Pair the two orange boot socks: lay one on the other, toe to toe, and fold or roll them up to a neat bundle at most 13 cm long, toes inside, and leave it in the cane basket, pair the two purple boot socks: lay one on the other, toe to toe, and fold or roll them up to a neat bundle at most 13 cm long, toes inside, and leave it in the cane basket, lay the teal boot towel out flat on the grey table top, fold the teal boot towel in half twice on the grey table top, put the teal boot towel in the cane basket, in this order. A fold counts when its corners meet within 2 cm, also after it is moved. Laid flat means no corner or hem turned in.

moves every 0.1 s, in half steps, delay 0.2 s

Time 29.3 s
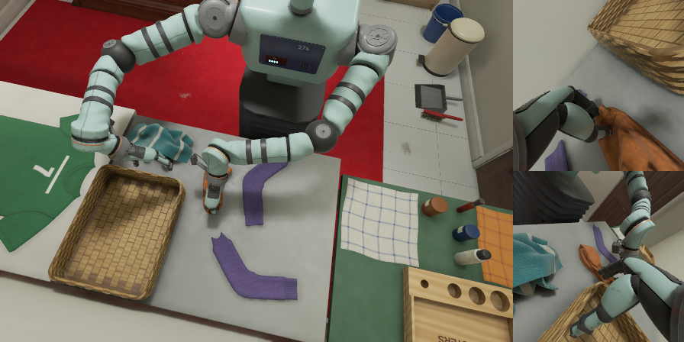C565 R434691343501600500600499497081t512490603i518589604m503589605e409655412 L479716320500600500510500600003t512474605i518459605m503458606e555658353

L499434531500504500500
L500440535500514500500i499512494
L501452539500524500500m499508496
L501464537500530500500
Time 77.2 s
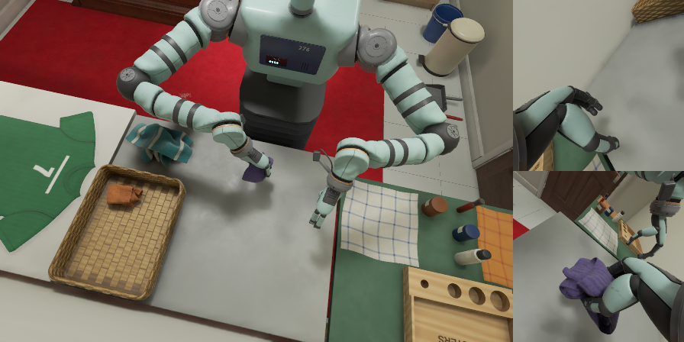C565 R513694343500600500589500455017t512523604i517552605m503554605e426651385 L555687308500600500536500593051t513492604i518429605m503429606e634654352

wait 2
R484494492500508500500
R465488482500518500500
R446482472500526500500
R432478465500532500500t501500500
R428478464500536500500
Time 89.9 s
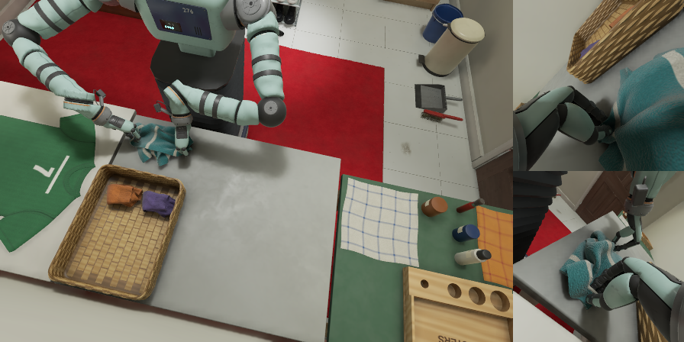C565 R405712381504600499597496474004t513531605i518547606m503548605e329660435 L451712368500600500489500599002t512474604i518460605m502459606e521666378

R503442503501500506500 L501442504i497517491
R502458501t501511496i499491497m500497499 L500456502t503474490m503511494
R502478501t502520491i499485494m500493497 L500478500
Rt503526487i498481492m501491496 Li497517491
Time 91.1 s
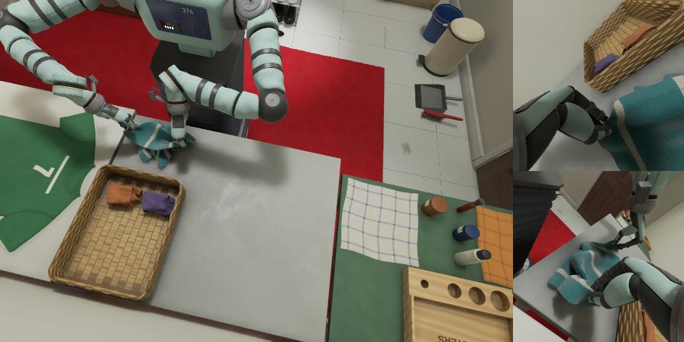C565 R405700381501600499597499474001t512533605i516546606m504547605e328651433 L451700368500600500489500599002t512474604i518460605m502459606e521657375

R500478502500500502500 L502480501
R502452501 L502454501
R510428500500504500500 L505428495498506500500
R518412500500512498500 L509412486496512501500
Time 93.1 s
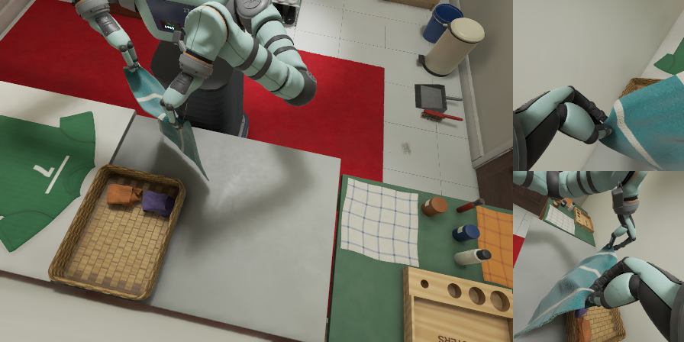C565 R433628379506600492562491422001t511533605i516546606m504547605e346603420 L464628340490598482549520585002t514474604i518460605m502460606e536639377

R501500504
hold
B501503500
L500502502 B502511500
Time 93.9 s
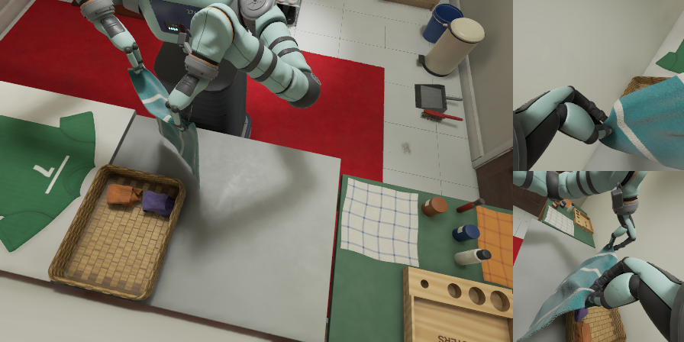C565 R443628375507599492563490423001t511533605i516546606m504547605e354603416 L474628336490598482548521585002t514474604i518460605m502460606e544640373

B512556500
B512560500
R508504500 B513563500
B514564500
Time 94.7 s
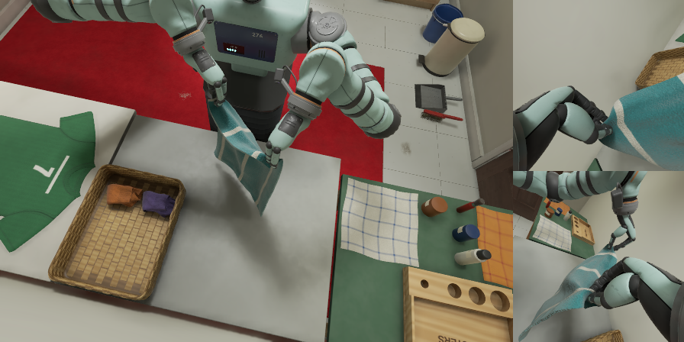C565 R493628354506600492563490423001t511533605i516546606m504547605e403603396 L525628315489598482548521585002t514474604i518460605m502460606e592640353

B508537500
B506528500
B503517500
hold
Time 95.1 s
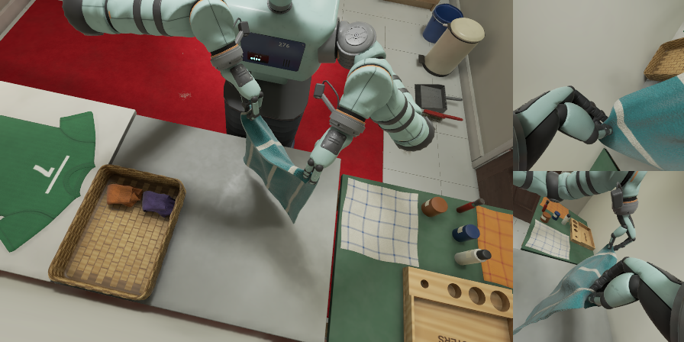C565 R508628347506600492563490423001t511533605i516546606m504547605e419603390 L539629308489598482548521585002t514474604i518460605m502460606e608640346

hold
hold
hold
hold
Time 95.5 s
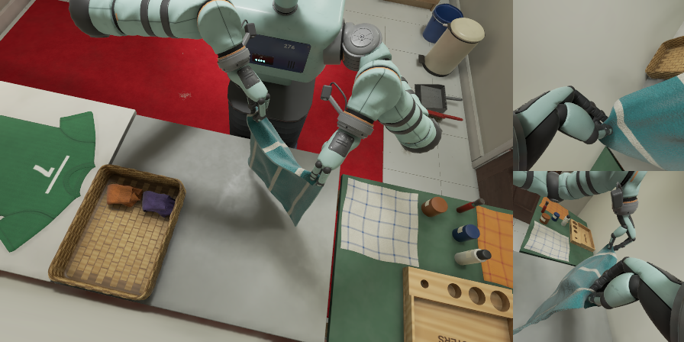C565 R507628348507599492562490423001t511533605i516546606m504547605e420603389 L538628309490598482549521585002t514474604i518460605m502460606e610640345

hold
hold
hold
hold
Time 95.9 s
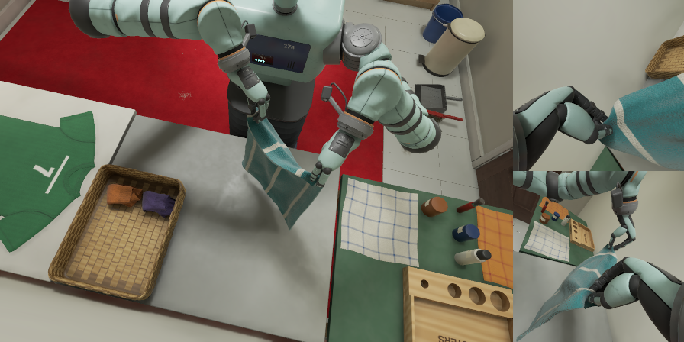C565 R507628348506600492563490423001t511533605i516546606m504547605e420603389 L539628309489598482548521585002t514474604i518460605m502460606e610640345

hold
hold
hold
hold
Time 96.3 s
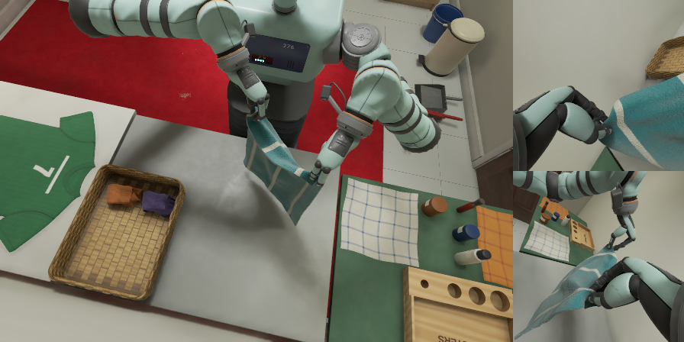C565 R507628348506600492563490423001t511533605i516546606m504547605e420603389 L539628309489598482548521585002t514474604i518460605m502460606e610640345

hold
hold
hold
hold
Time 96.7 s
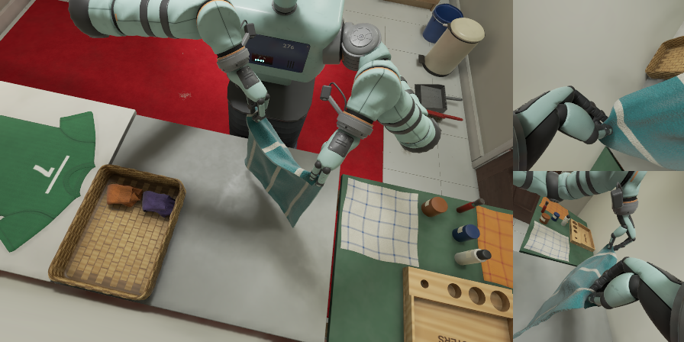C565 R507628348506599492563490423001t511533605i516546606m504547605e420603389 L539628309489598482548521585002t514474604i518460605m502460606e610640345

hold
hold
hold
hold
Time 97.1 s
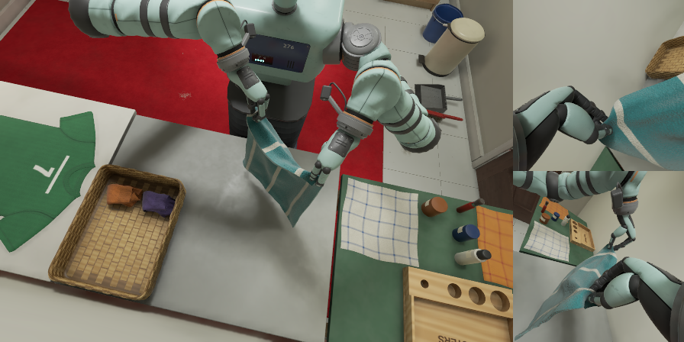C565 R507628348506599492563490423001t511533605i516546606m504547605e420603389 L539628309489598482548521585002t514474604i518460605m502460606e610640345

hold
hold
hold
hold
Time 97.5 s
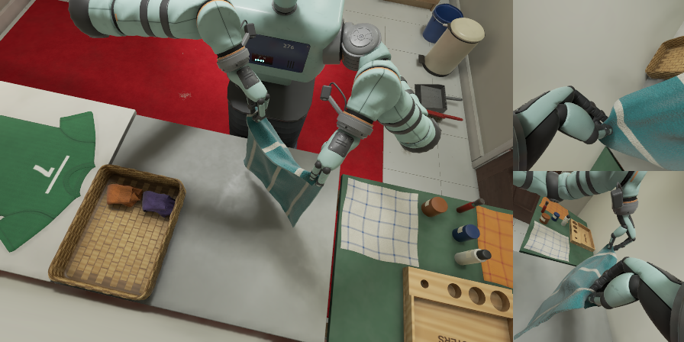C565 R507628348506599492563490423001t511533605i516546606m504547605e420603389 L539628309489598482548521585002t514474604i518460605m502460606e610640345

hold
hold
hold
hold
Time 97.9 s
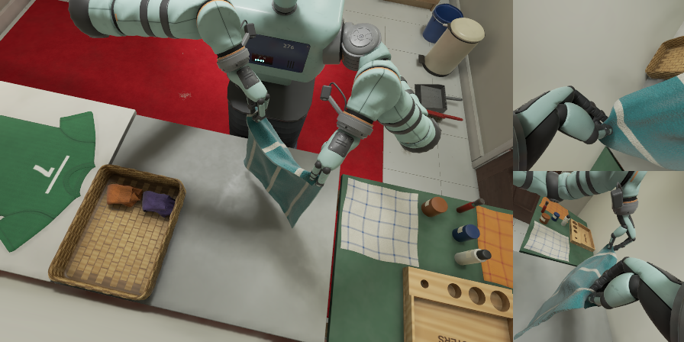C565 R507628348506599492563490423001t511533605i516546606m504547605e420603389 L539628309489598482548521585002t514474604i518460605m502460606e610640345

hold
hold
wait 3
R526502498 L511502493500506500500
R554504493500498500500 L523504484500514500500
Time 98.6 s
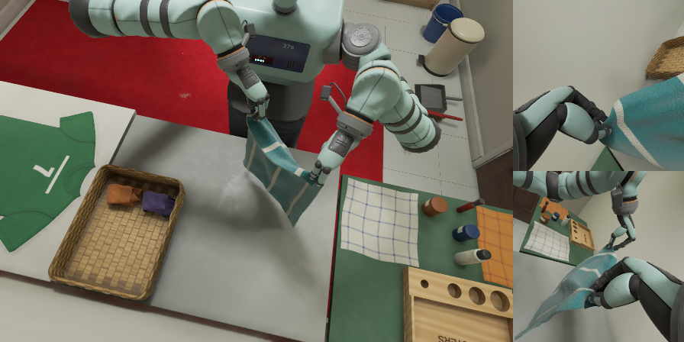C565 R508628348506599492562490423001t511533605i516546606m504547605e420603389 L539628308489598482549521585002t514474604i518460605m502460606e610640345

R583506486500496500500 L538506477500522500500
R601506484500496500500 L546506470500528500500
R609506484498496500500 L549506466498530500500
R607506485498496499500 L548506468498530500500e501526504
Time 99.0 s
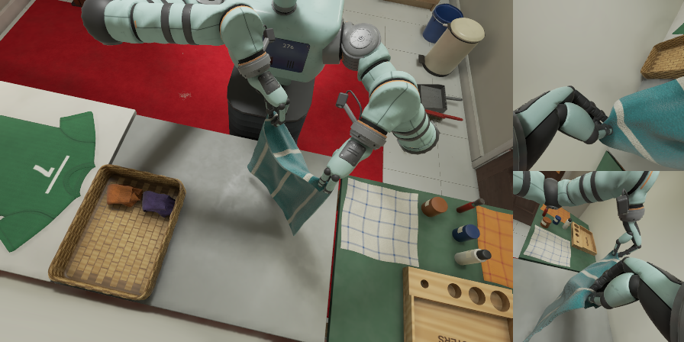C565 R527629344506600493565491424001t511533605i516546606m504547605e434601380 L547629302486598485564521574002t514474604i518460605m503460606e612645347

R607506485500496498500 L546504468500528498500e496516501
R605506485498496499500 L544504469500528498500e496506499
R605508483498496499500 L544506469498530500500
R609508484499494496500 L545506467498530500500
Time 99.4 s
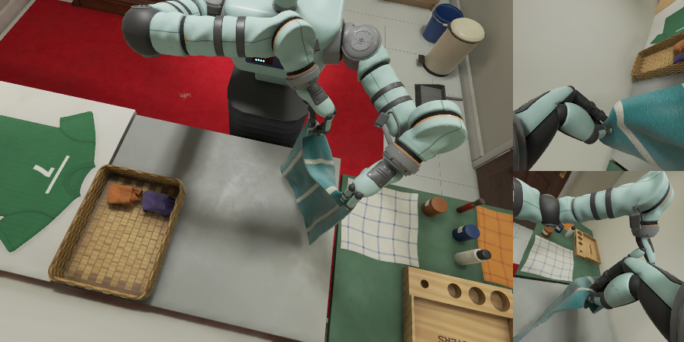C565 R550630340506600493567491426001t511533605i516546606m504547605e457600372 L557630295483598488579521558002t514474604i518460605m503460606e613649347

R609506484497494497500 L544506467500530498500
R593510486498496499500 L532510470500528498500
R534526498 L486524485498522499500
R469540509 L436538501498514499500
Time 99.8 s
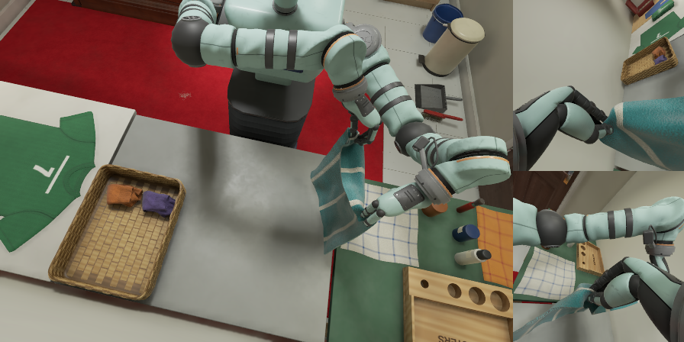C565 R571632336506600493569491429001t511533605i516546606m504547605e479602371 L566632288481598492589521541001t515474604i518460605m503460606e611646346

R425550514500502498500 L410552511499506496500e454542490
R409558516502504501500 L405558517501502496500e453548495
R413564517505508503500 L412564517501500496500e454546499
R417568516505510505500 L415568516501500496500e453544501
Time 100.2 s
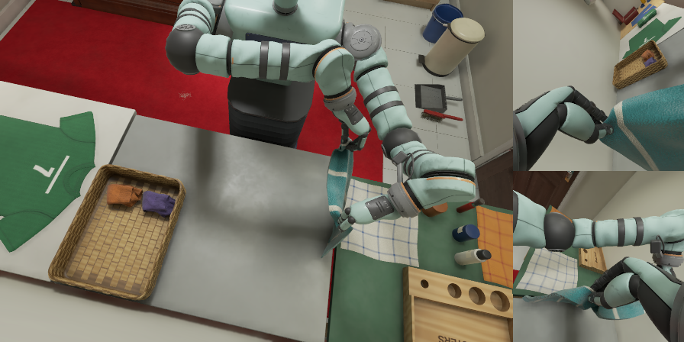C565 R556644338506600493568491427001t511533605i516546606m504547605e466606368 L547644289483598493592519535001t515474604i518460605m503460606e602655345

R417570516508510506500 L417570516501500496500e451542503
R415570514507510504500 L415568514501500496500e450538504
R415570514505510505500 L415568514503500495500e448536506
R417570514505510505500 L415570514503500495500
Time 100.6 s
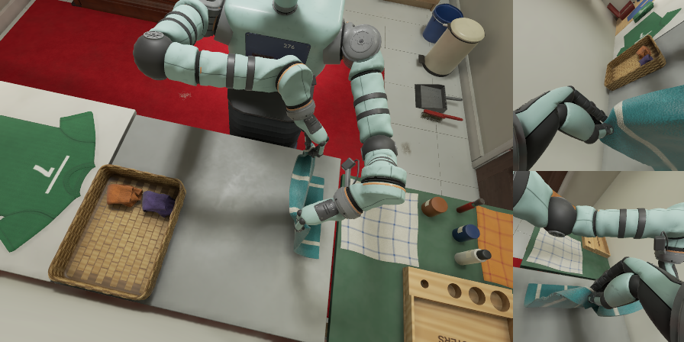C565 R538660341503600497562496422001t511533605i516546606m504547605e450612369 L528660292487599495592515535001t515474604i518460605m503461606e592664346

R421570513508510506500 L419570513501500496500
R423570512508512506500 L423570512501500494500
R427572511505512505500 L427572511501500494500
R429574511505512505500 L429572511501500496500
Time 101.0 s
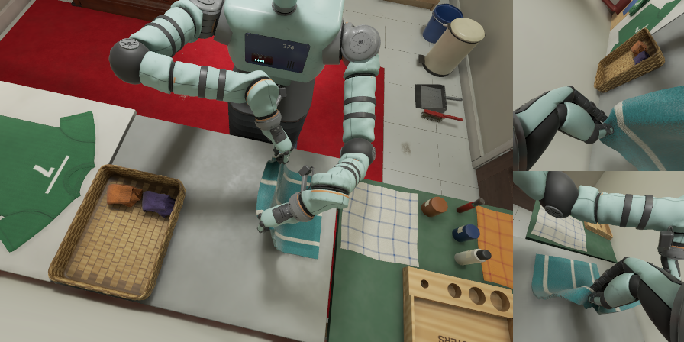C565 R520675344500600501555501417001t511533605i516546605m504547605e436619372 L511675295491600496593510536001t515474605i518460605m503461606e580671348

R432574510507512504500 L431572512501500496500
R434574510507512504500 L433574512501500494500
R436574509507512504500 L434574510502500493500e460496505
R439574511507512504500 L434572510503500495500e468482497
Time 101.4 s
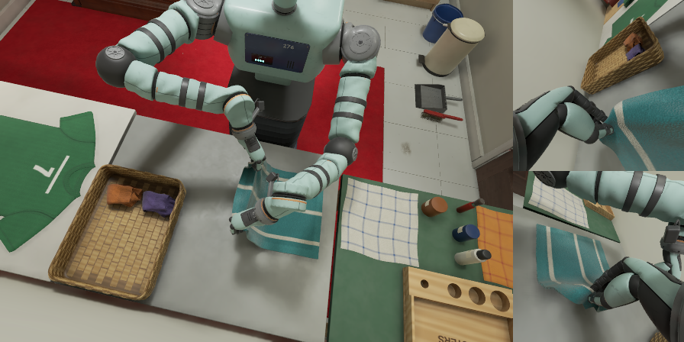C565 R505691346497600507547507412001t511533605i516546605m504547605e424628376 L495692297496600498593505536001t515474605i518460605m503461606e570675351

R438572509507512504500 L438572509501500496500e458484504
R440570508507512504500 L442568508501500496500e445486511
R445558511 L444556507
R450542514500504502500 L450540506500498498500
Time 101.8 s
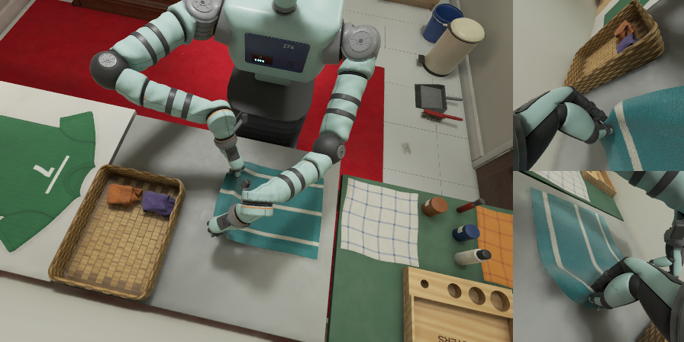C565 R491707348495599512539513409001t510533605i516546605m504547605e416637382 L482707299500600500594500535001t515474605i518460605m503461606e560672352

R462528513500502502500 L460526505
R475520508 L472516505
R488516501491500498500 L488508503
R495518495482500492500
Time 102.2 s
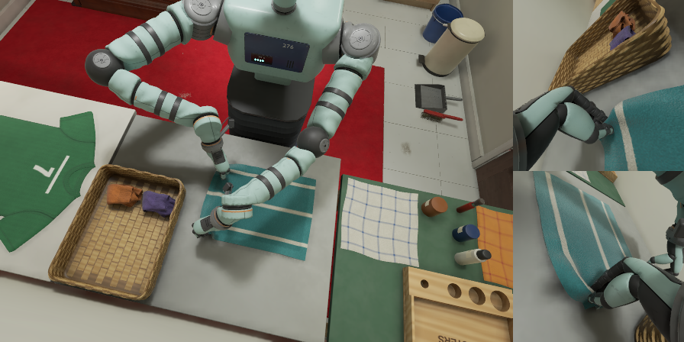C565 R484712350495599513539514409001t510533605i516546605m504547605e411641388 L474712299501600500593499536002t515474605i518460605m503461606e550667355

R499520494477500489500
R499518494477500491500t505525488m500492496
R498512500486500495500t504514494i501493497m499499499
R501508506t503493499i502510500m499512500
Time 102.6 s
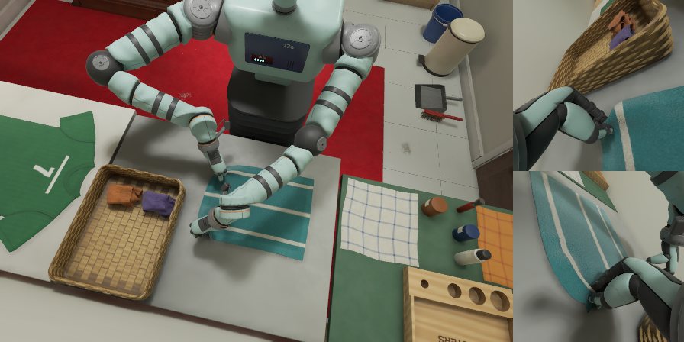C565 R483716348502600496539496408001t510533605i516546605m504547605e407648394 L473712299501600500593500536001t515474605i518460605m503461606e549667355

R502508508t502478500i501520500m499519500
R502506508500500500500t502475501i500521500
R502506510t502474500i500520499m500517500 L500500502
R502506510t502478499i500514498m501512500
